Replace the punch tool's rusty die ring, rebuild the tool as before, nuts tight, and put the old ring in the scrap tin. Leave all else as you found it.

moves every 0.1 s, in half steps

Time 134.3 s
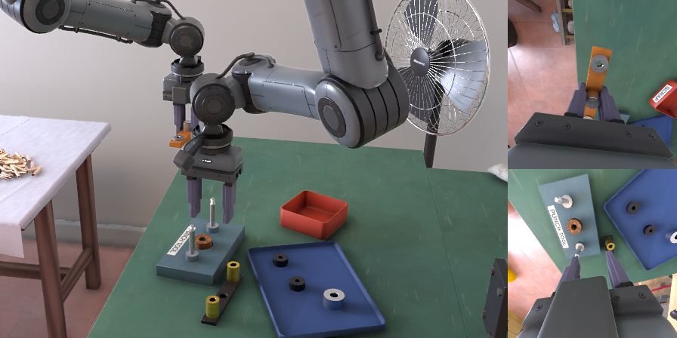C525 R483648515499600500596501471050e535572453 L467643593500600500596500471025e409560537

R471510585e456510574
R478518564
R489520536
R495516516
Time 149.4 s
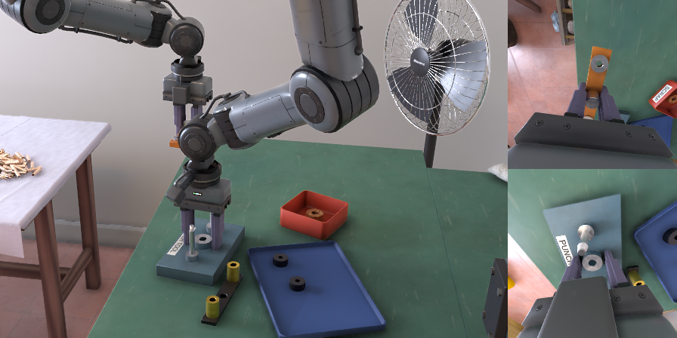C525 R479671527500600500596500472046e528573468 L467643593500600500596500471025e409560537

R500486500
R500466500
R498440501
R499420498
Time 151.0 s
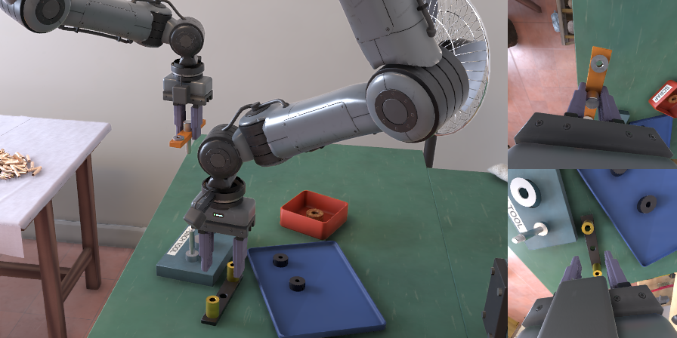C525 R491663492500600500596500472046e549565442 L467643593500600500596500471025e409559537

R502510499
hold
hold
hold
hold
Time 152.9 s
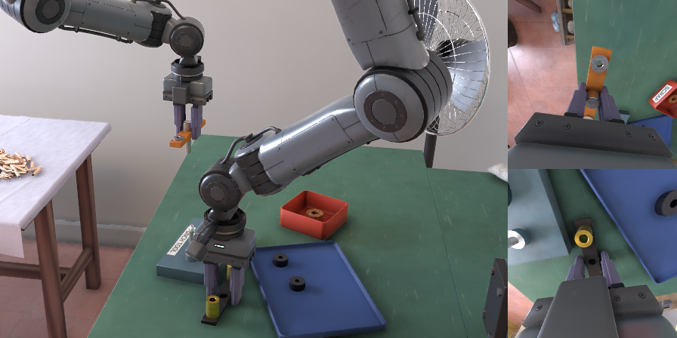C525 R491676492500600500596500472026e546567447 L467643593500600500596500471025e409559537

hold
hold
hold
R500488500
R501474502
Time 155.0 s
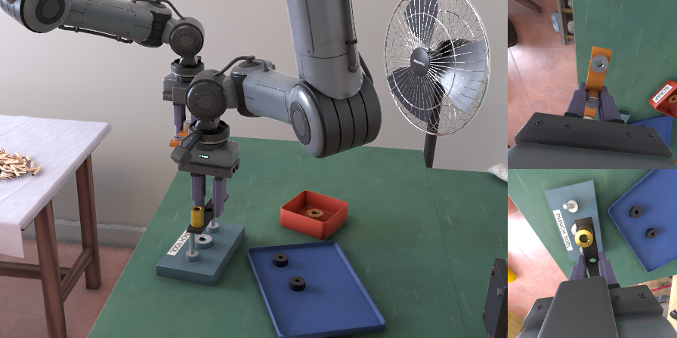C525 R483647517500600500596500472025e525575449 L467643593500600500596500471025e409559537

R488496544
R488500537
R490504530
R491508522
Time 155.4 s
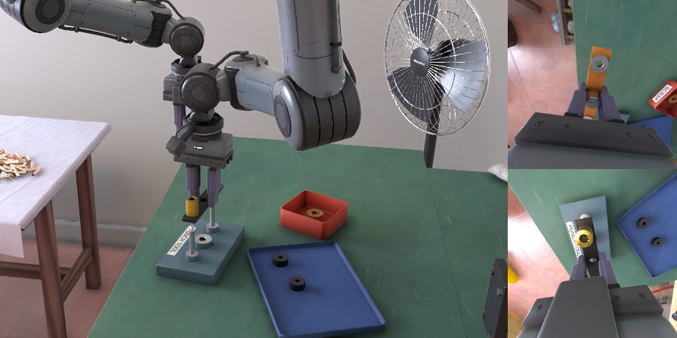C525 R480648525500600500596500472025e521575456 L467643593500600500596500471025e409559537

R497512512
R500512507
hold
hold
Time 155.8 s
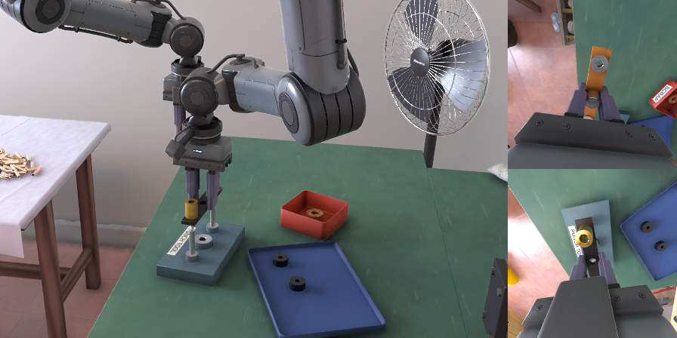C525 R480650527500600500596500472025e523575459 L467643593500600500596500471025e409559537

hold
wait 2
R500502500
R500506500
R501510502
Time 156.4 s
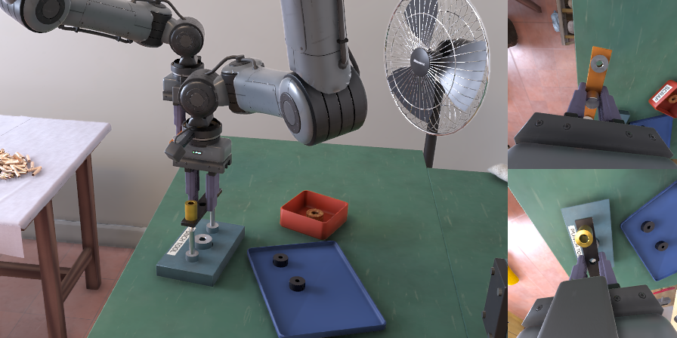C525 R479651527500600500596500472025e524575460 L467643593500600500596500471025e409559537

R500512503
R498514501
R500516500e515496514
R500514500
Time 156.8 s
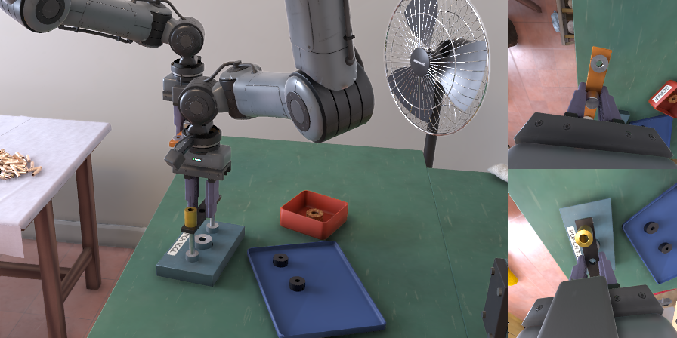C525 R479655527500600500596500472025e527574462 L467643592500600500596500471025e409559537

R502508503
R500504500
hold
hold
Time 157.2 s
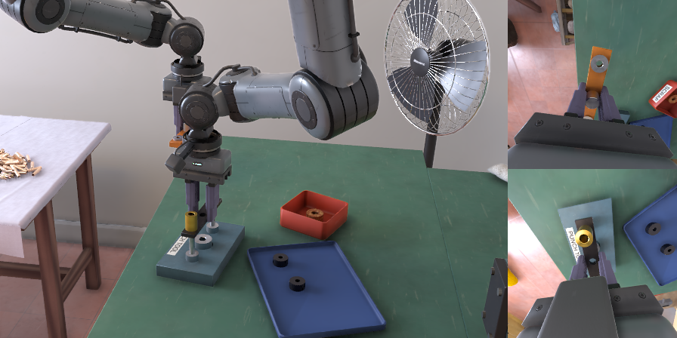C525 R479656527500600500596500472025e528574463 L467643593500600500596500471025e409559537

hold
R498514501
R498532501
R500542500
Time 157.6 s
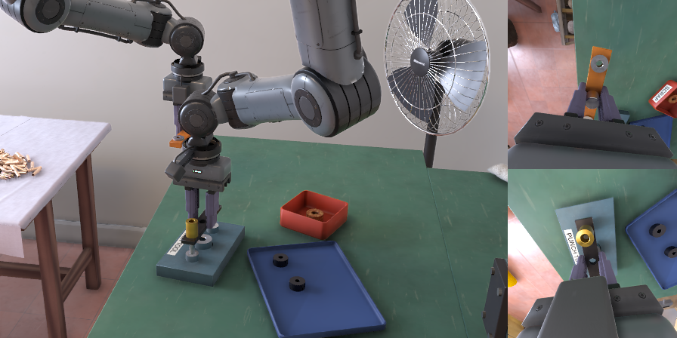C525 R479661527500600500596500472025e528573465 L467643593500600500596500471025e409559537

R500542500
R501532502
R501518502
R501506502
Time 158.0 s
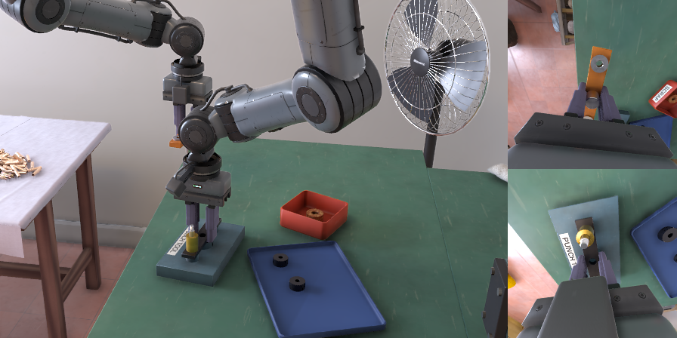C525 R479667527500600500596500472026e529573467 L467643593500600500596500471025e409559537

hold
hold
R500504500500502500515 L502498496
R500500500500502500517 L503498488
R502486499500500500500 L504498479
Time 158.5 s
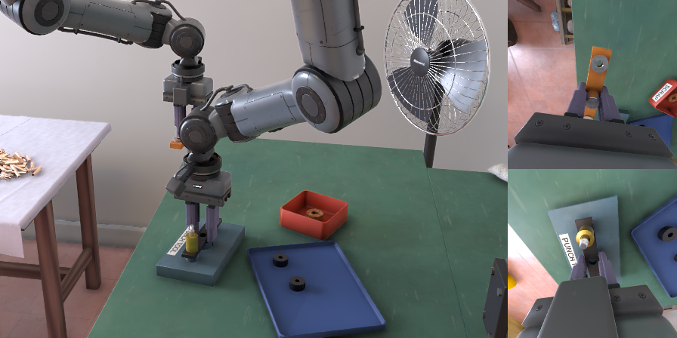C525 R479667527500600500596500471026e529573467 L467643591500600500596500471025e409560536

R505470496500498500500 L505496474e496518475
R525466486500490500500 L507496467e494520469
R545476471500476500500 L508498461e494520469
R571492458500458500500 L511498454
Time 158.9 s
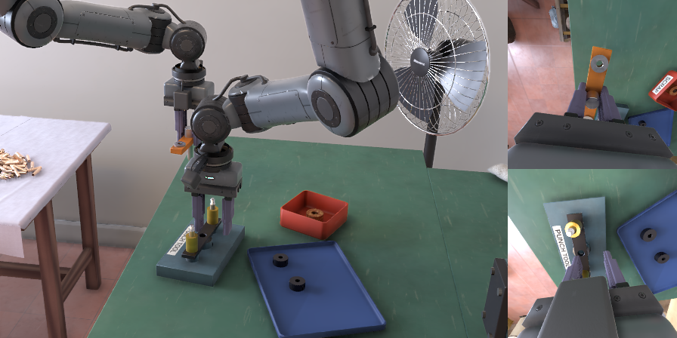C525 R486661522500600500599501484043e534572462 L469643583500600500596500471025e407564531

R585504450500442500500 L511498449
R590512447499428498500e596454495 L512498440
R590516447500418500500 L513498435
R590518447500414500500 L512498433
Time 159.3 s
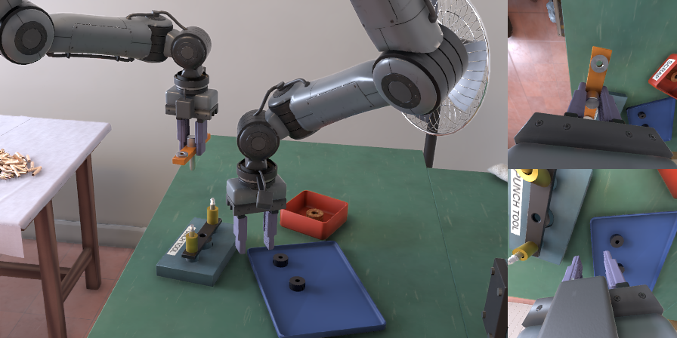C525 R506664511500600500592500540043e554563460 L471643569500600500596500471025e405569522

R587518446500418500500 L514498429
R575514456500426500500 L513498428
R557510466500438500500 L514498429
R535506481500458500500 L512498430
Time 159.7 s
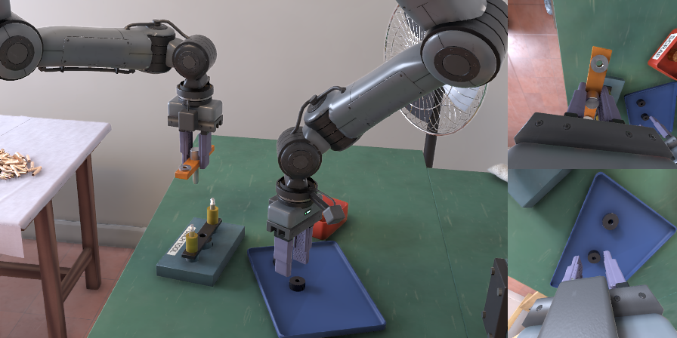C525 R521667501500600500560500580043e567553458 L474643553500600500596500471025e403573512

R519504488500476500500 L512498430
R506502495500488500500 L514500432
L513502435
R501500502 L511504439
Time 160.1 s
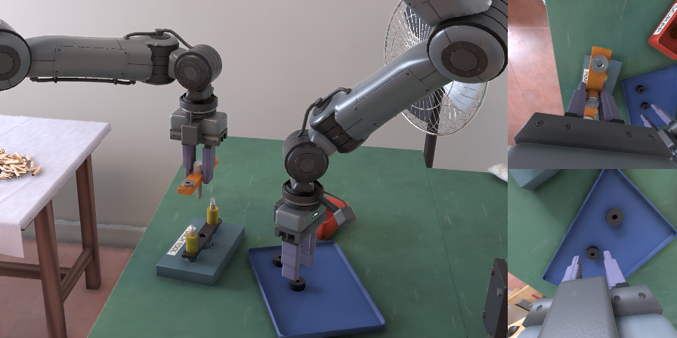C525 R523667500500600500553500585043e569551458 L477644538500600500596500471025e401574505

L510508444
L509514453
L508518464
L505520476
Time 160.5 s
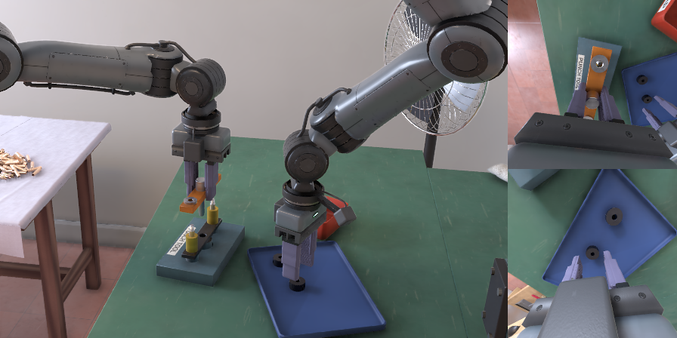C525 R523667500500600500553500585043e569551458 L479647529500600500596500471025e399575503

L504522485
L501520492
L500514497e498500501
L502506499e498502497
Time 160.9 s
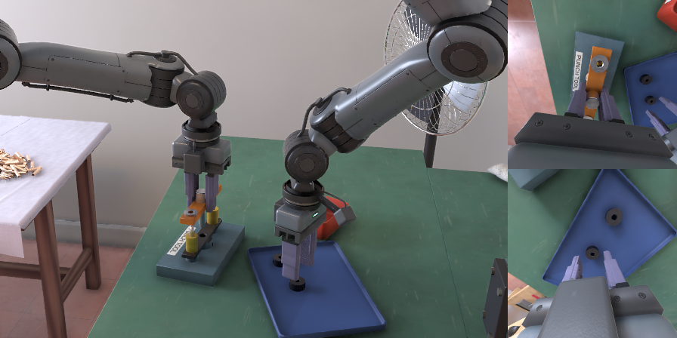C525 R523667501500600500553500585043e569551458 L479652527500600500596500471025e398575505

hold
hold
L500496503
hold
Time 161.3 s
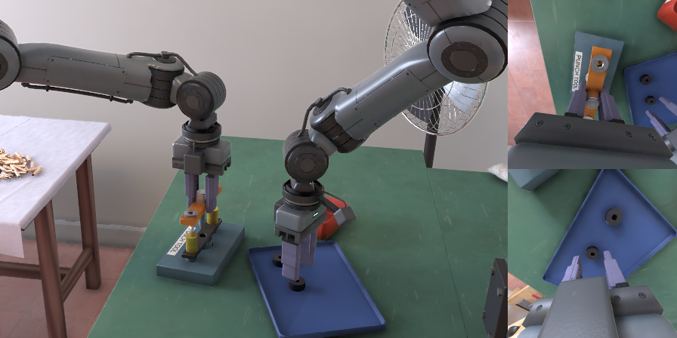C525 R523667501500600500553500585043e569551457 L479652527500600500596500471025e398575505

hold
hold
R500512500 L502502499
R501524502 L502504499
R498532501 L500508500
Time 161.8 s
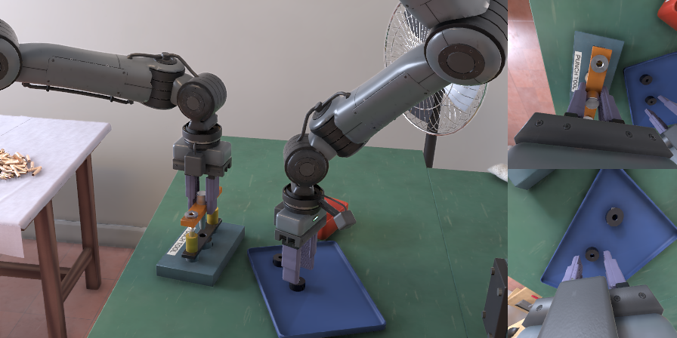C525 R523670501500600500553500585043e568552458 L479653527500600500596500471025e399575505

R500532500 L501512502
R500524500 L501514502
R500514500500500500474 L500514500
R501508502 L500512500
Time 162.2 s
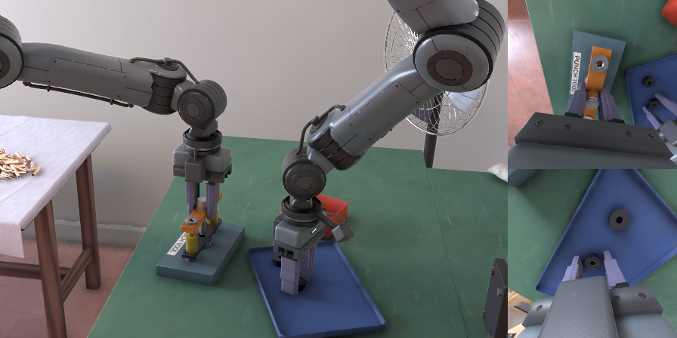C525 R523675501500600500553500585043e565555459 L479656527500600500596500471025e399574507

R500502500 L500508500
hold
L500500500
hold
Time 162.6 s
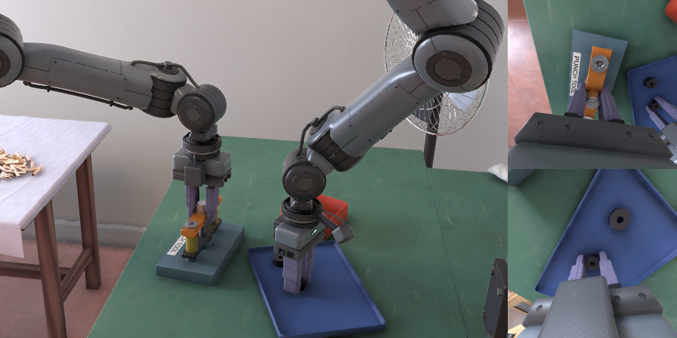C525 R523675501500600500553500585027e565555459 L479658527500600500596500471025e399574508

hold
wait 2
L500502500
L500506500
L500508500
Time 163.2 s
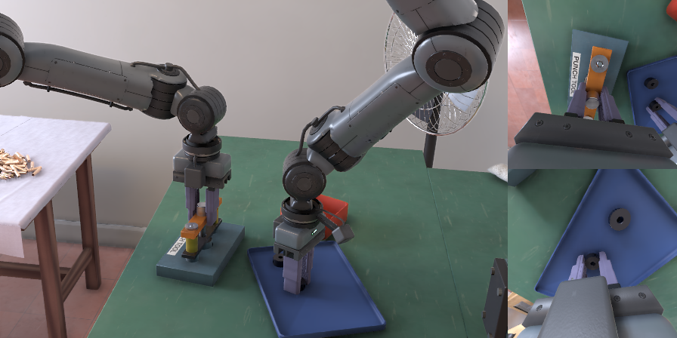C525 R523675501500600500553500585027e565555459 L479659527500600500596500471025e399574508

L500508500500500500517
hold
L500502500
hold
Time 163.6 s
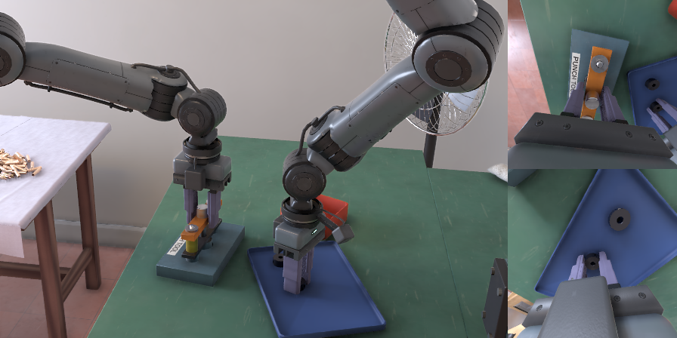C525 R523675501500600500553500585027e565555459 L479660527500600500596500471039e400574509

hold
hold
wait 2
R500486500500496500500 L500482500
R498470501500490500500 L500462500
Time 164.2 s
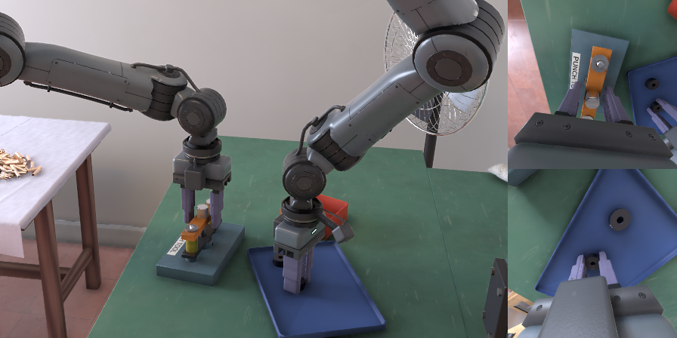C525 R523674501500600500552500585027e565554459 L479658527500600500596500471042e399574508

R492462503500472500500 L497436500
R484460505500450500500 L488416504
R475462507500424500500e514482535 L461420512
R470468507500406500500 L435440520
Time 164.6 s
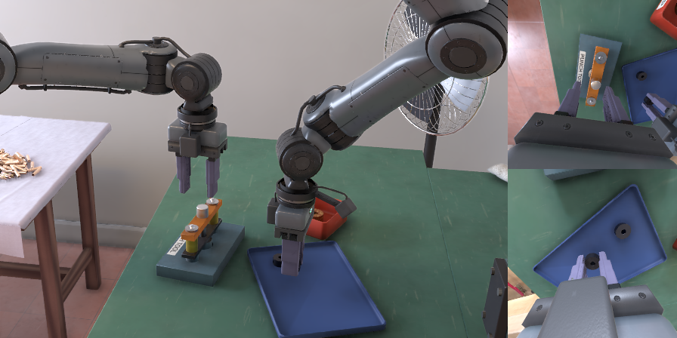C525 R519666502500600500517500599027e569550462 L476642528501600500596500471042e397576498

R464472509500396500500 L409470526
R460476510499392498500 L396494529
R458478511499392498500 L392506529
R458480511500392500500 L395508530
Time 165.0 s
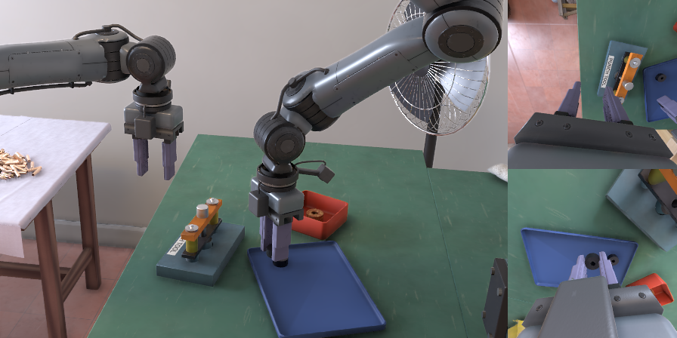C525 R511660504500600500440500580027e568548473 L455639534500600500596500471042e388577486

R460482510500392500500e488488560 L397510530
R460482510500392500500e482486566 L401510528
R458482514500392500500 L414508525
R458482511498392501500 L433506518
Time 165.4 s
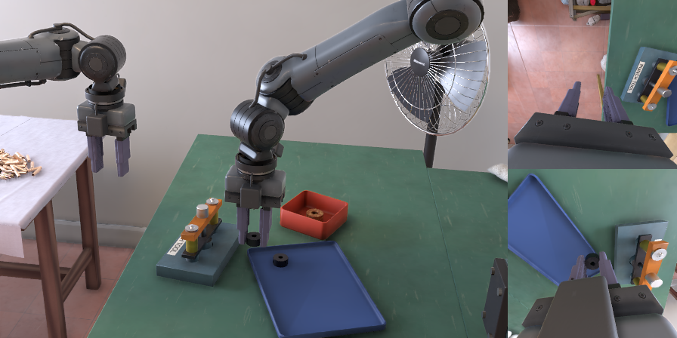C525 R502656506500600501401500510027e565546487 L433641540500600500596500471042e380576480

R460482510498392501500 L457504513
R460484513500394500500 L478504507
R458484511500392500500 L491502504
R458482511500392500500
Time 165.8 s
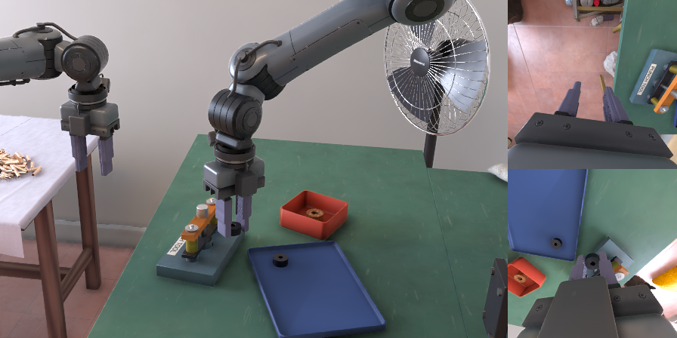C525 R493652509500600500425500434027e558542501 L427641542500600500596500471042e379575479

R458482511500392500500
R458484511500392500500
R457486513500394500500
R456490511500400500500
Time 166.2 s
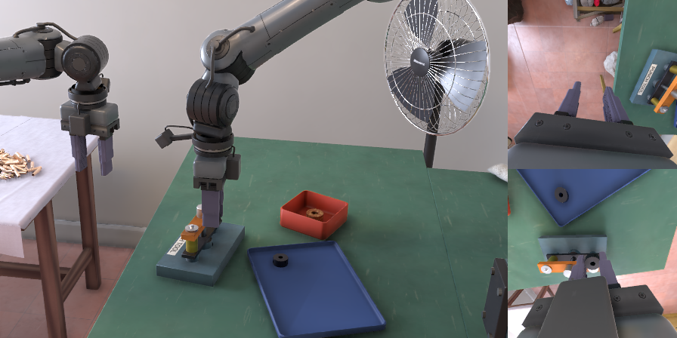C525 R484649512500600500498500400027e547537514 L427641542500600500596500471042e379575479

R457496510500418500500e449492536
R461502512500440500500e461504517
R475510507500466500500e472508506 L500500497
R487512502500486500500 Le501498492
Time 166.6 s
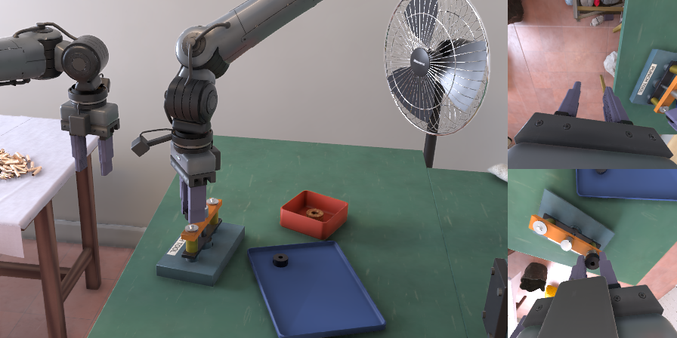C525 R476649514500600500544500410027e538537520 L427641542500600500596500471042e378575479

R497508500500496500500 L500500500
R500502500
hold
hold
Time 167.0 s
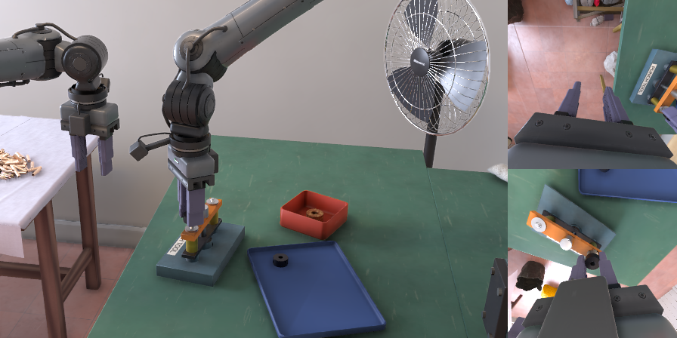C525 R475651514500600500546500411027e537537520 L427641542500600500596500471042e379575478

hold
R503504500
R504506502
R503508500
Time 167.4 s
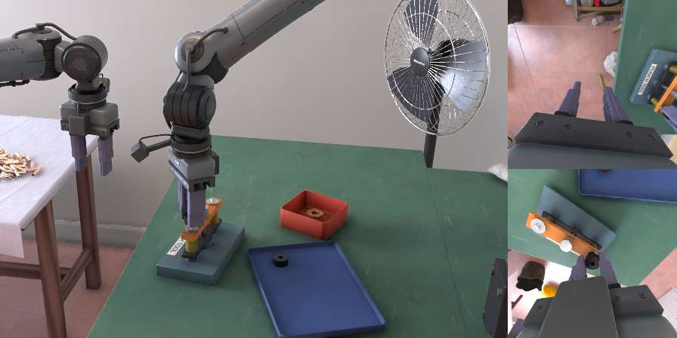C525 R476652514500600500545500411027e537537519 L427641542500600500596500471042e379575478

R502508499
R500508500
R500508500
hold
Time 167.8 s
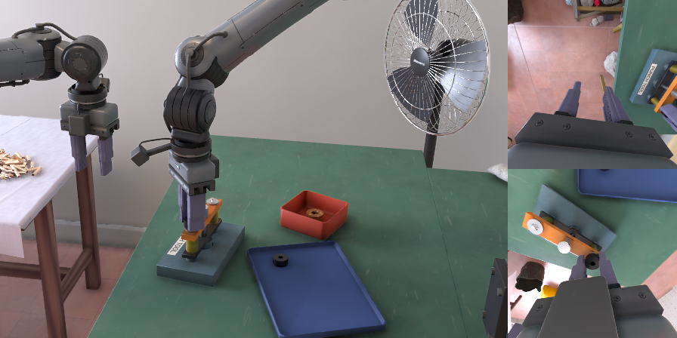C525 R476653514500600500546500411026e536538519 L427641542500600500596500471042e379575478

hold
R501502502500546500500
R500502500500592500500
R500502500500610500500
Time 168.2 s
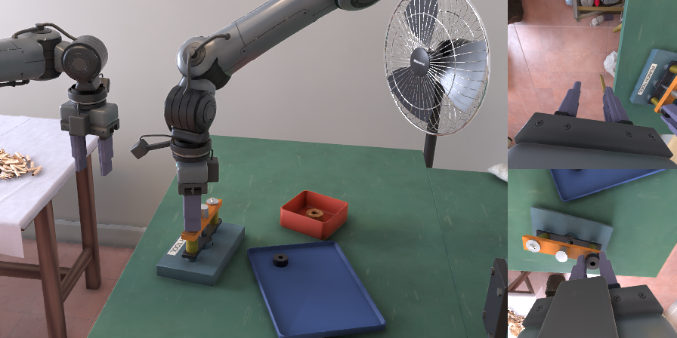C525 R476653514500600500503500400026e539542515 L427641542500600500596500471042e379575478

R500502500500612500500
R500502500500612500500
R498502501500610500500
R500502503500610500500
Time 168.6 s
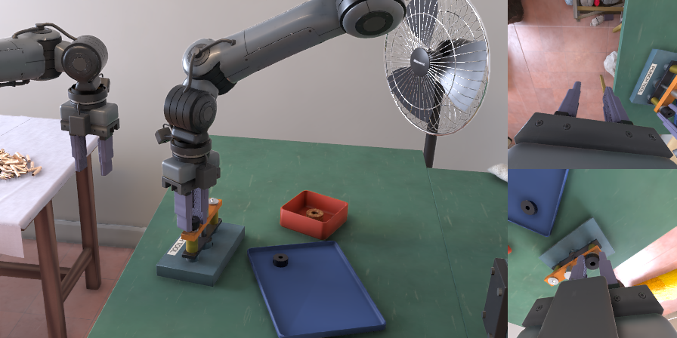C525 R476653514500600500428500431026e543550505 L427641542500600500596500471042e379575478

R500502503500612500500
R500502503500612500500
R500502503500612500500
R500502503500612500500
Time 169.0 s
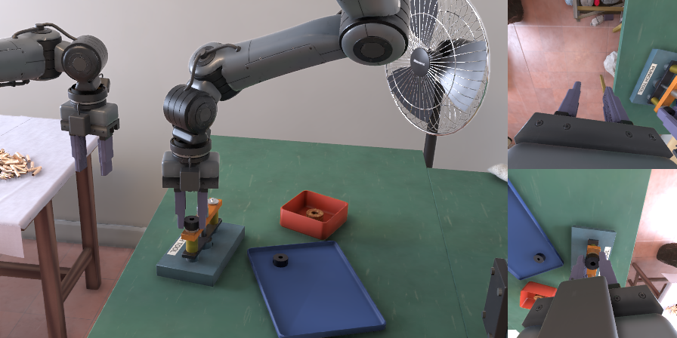C525 R476653514500600500400500507026e544557494 L427641542500600500596500471042e379575478

R500502503500612500500
R500502503500610500500
R501502504500612500500
R501502504500612500500
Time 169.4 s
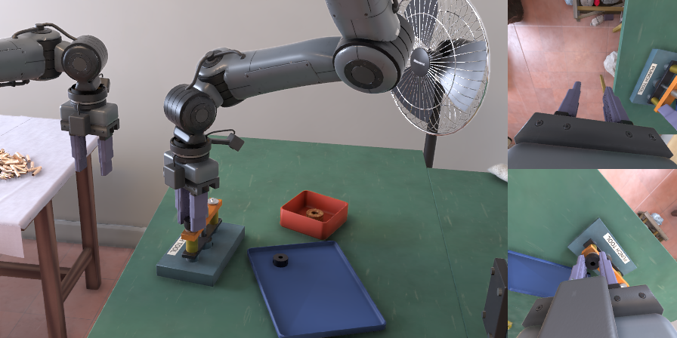C525 R475653514500600500439500579026e543564483 L427641542500600500596500471042e379575478

R501502504500610500500
R501502504500612500500
R501502504500612500500
R502502503500610500500
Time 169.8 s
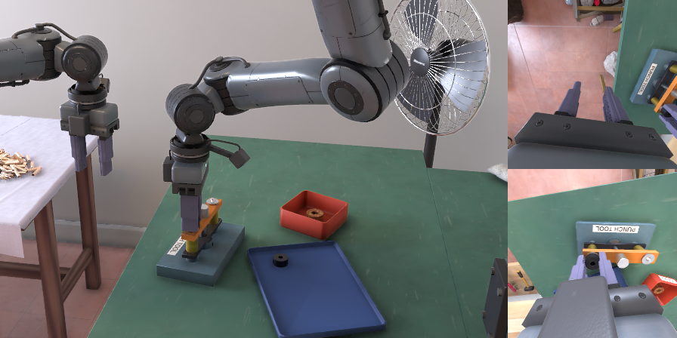C525 R475653514500600500518500598026e538569470 L427641542500600500596500471042e379575478

R502502503500610500500
R502502503500612500500
R502502503500612500500
R502502503500612500500
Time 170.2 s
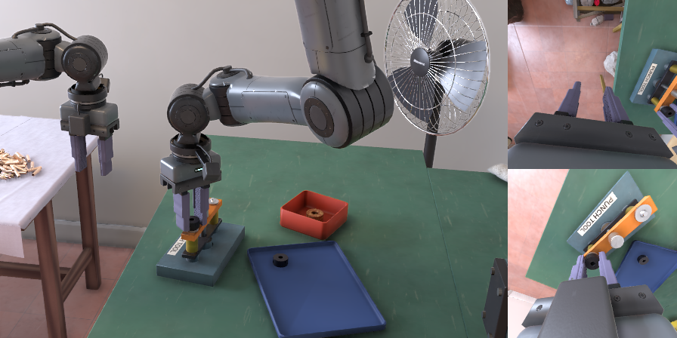C525 R476653514500600500585500553026e531574456 L427641542500600500596500471042e379575478

R502502503500612500500
R504500502500612500500
R503500500500612500500
R503500500500612500500
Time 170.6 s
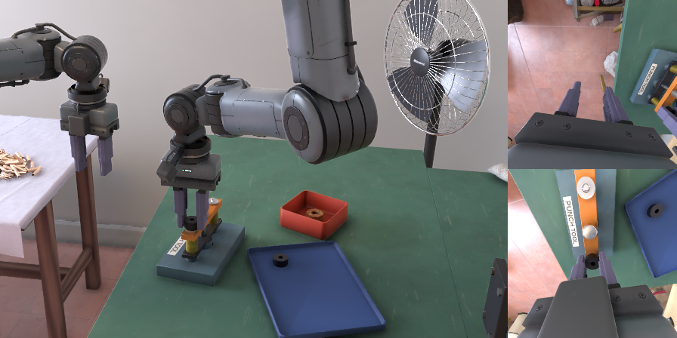C525 R476653514500600500596500472026e524575444 L427641542500600500596500471042e379575478

R503500500500610500500
R503500500500610500500
R501498502500610500500
R501498502500610500500
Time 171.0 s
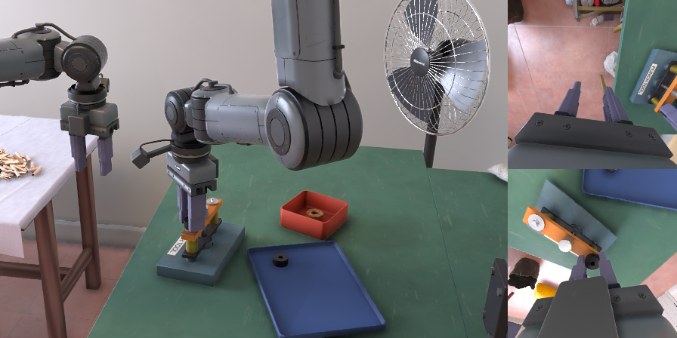C525 R476653514500600500543500410026e519575438 L427641542500600500596500471042e379575478

R500498500501610502500
R500498500500610500500
R500498500500608500500
R500496500501608502500e475498494
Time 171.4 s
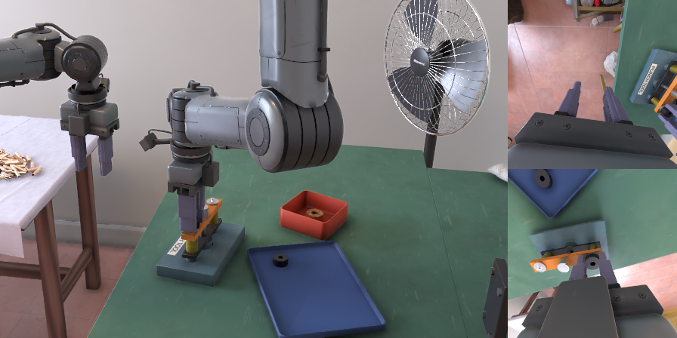C525 R476653514500600500461500408026e513575435 L427641542500600500596500471042e379575478

R500496500500610500500
R500496503500610500500
R500496503500600500500
R500496503500562500500
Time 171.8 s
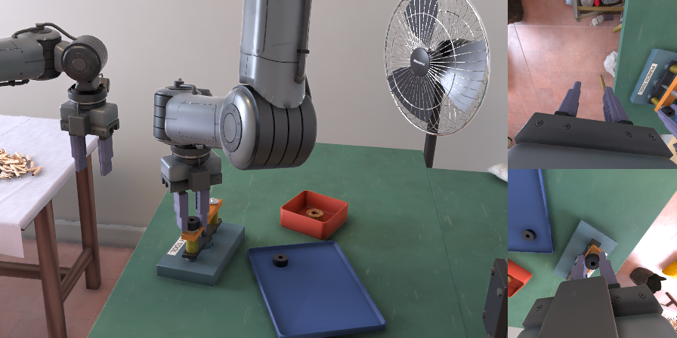C525 R476653514500600500408500460026e506575435 L427641542500600500596500471042e379575478

hold
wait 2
R500496503500500500510
R500496503500500500508
hold
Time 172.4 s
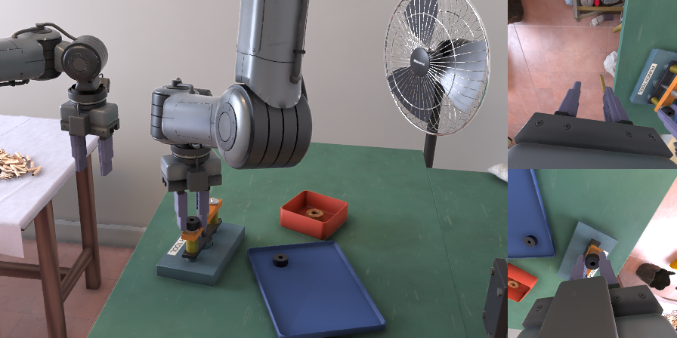C525 R476653514500600500407500464026e504574435 L427641542500600500596500471042e379575478

hold
hold
hold
R500502497500492500500
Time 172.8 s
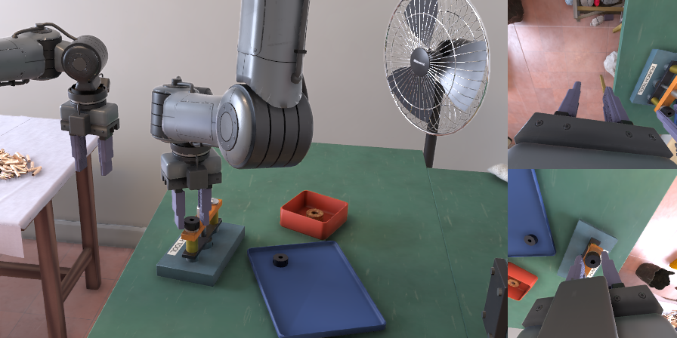C525 R476653514500600500407500463034e504575435 L427641542500600500596500471042e378575478

R500500497500454500500
R500500500500412500500
R503500500500394500500
R500500500500390500500e538500501
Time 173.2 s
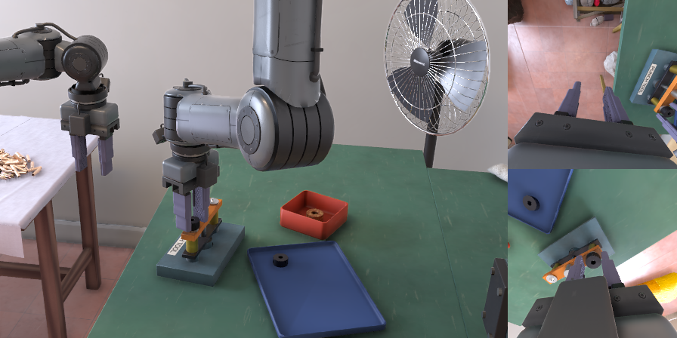C525 R476653514500600500449500414034e510575435 L427641542500600500596500471042e379575478

R499500498500390500500
R500500500500392500500
R500500500498392501500
R500500500498392501500
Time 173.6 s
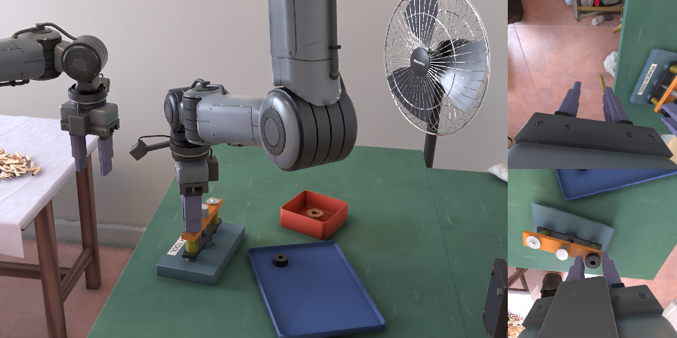C525 R476653514501600500530500404034e517575437 L427641542500600500596500471042e379575478

R500502500500392503500e522500516
R500502500498390501500
R501500502500390500500
R498500501500392500500
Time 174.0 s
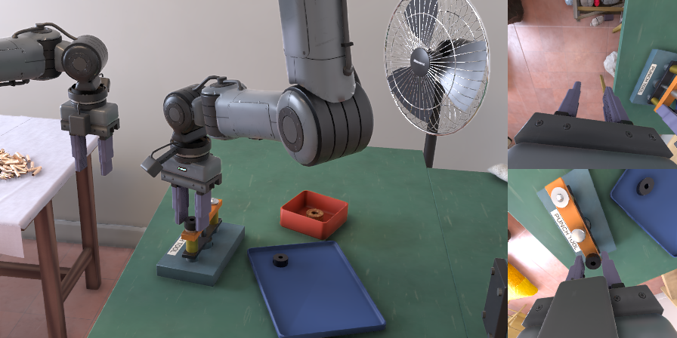C525 R476653514500600501591500458034e523575442 L427641542500600500596500471042e379575478

R500500500498392501500
R500500500498392501500
R499500498500392500500
R500500500500392500500
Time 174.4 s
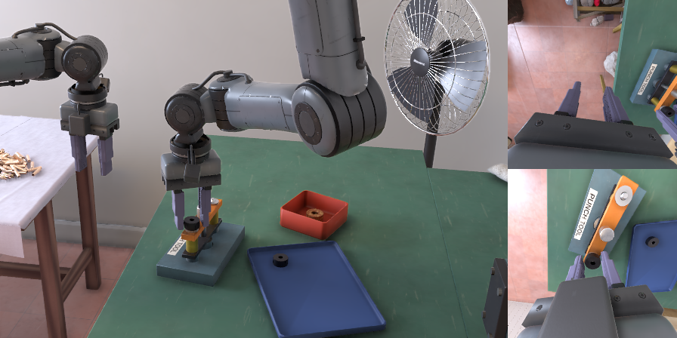C525 R476653514500600501592500540034e528574450 L427641542500600500596500471042e379575478

R501502502500392500500
R500502500500392500500e532488566
R500500500499392498500
R500500500497392500500
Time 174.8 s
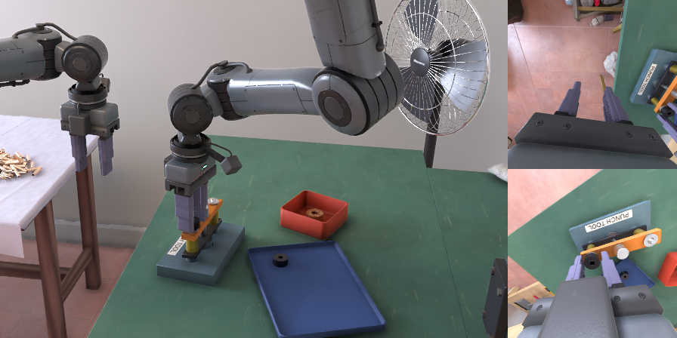C525 R476653514500600501532499595034e535572463 L427641542500600500596500471042e379575478

R500500500498392501500
R500500500500390500500
R500500500500392500500
R500500500498392501500
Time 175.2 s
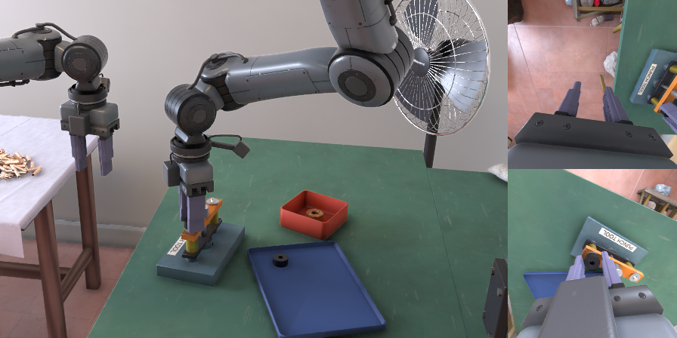C525 R476653514500600500451500587034e541567477 L427641542500600500596500471042e379575478

R500500500500390500500
R500500500500392500500
R498500501500392500500
R498500501500390500500
